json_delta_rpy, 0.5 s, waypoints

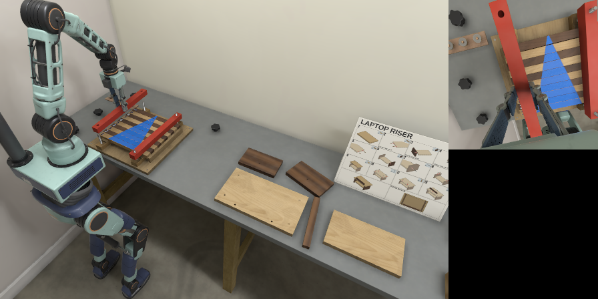R 401 83 159, 1 -1 -100, 4 -100 1, 31. Base. Camera -403 -927 991, 64 34 -68, 48 -87 2

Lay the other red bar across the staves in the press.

{"arm": {"position": {"x": -6.5, "y": 2.1, "z": -14.2}, "rotation": {"roll": 0.4, "pitch": 0.8, "yaw": -2.1}, "grip": 0.16}, "base": {"forward": 0.1, "left": -0.2, "turn_left": 0.0}}
